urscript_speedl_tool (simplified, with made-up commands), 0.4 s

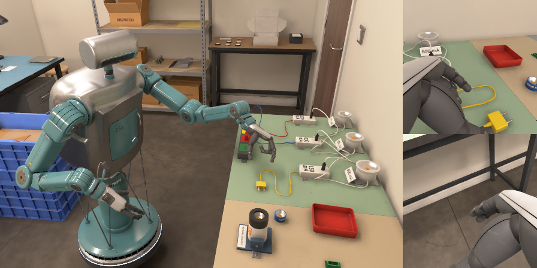R -290 844 936, 45 68 58, 60 26 -76, 96, tips 15 -12 123, 21 106 124, 4 106 125. L 211 699 1013, -13 73 -68, -98 -1 19, 45, tips 15 -6 124, 15 -87 125, 6 -44 74. Base. Camera 1591, -1 50 87, 100 3 0

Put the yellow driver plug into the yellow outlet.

right: speedl(in_tool([0.000, 0.000, 0.000, 0.00, 0.00, 0.00]), a=5)
right: rq_move(0)
right: set_thumb([0.000, 0.000, 0.000])
right: set_index([0.000, 0.000, 0.000])
right: set_middle([0.000, 0.000, 0.000])
left: speedl(in_tool([-0.040, -0.005, 0.063, 0.02, 0.04, -0.02]), a=5)
left: rq_move(137)
left: set_thumb([0.000, 0.000, 0.000])
left: set_index([0.000, 0.000, 0.000])
left: set_middle([0.000, 0.000, 0.000])
set_base([0.000, 0.000, 0.000])
